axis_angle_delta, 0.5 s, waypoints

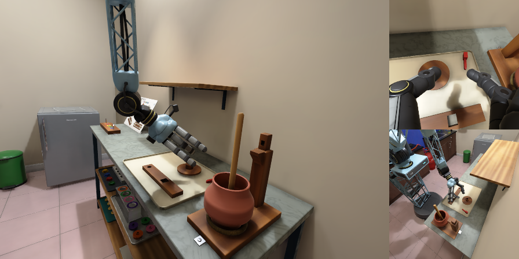R 701 -34 147, 72 -29 -63, -34 -94 4, 50, tips 0 -38 176, 30 124 157, 0 36 178, -30 124 157. Camera 246 -513 377, 70 68 -23, 71 -70 7

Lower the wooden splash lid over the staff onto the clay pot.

position: 0.0 5.3 -5.1; rotation: 0.03 -0.04 1.00 11.4; gripper: 5.0; thumb: 0.0 -0.1 0.0; index: 0.0 0.0 0.0; middle: 0.0 -0.1 0.0; ring: 0.0 0.0 0.0
